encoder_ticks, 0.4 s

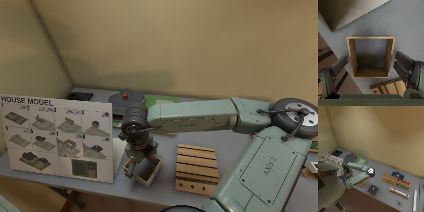R joints 30 101 -83 145 -78 84 32, 426 194 801, 0 1 -100, 99 -12 0, 115. Torso joints 580. Base. Camera 232 35 1316, 67 31 -67, 42 -91 0
2391,3198,1104,3700,1162,3009,2411,115,580,0,0,2048

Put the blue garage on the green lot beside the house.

2385,3189,1066,3703,1126,2996,2418,72,580,0,0,2048
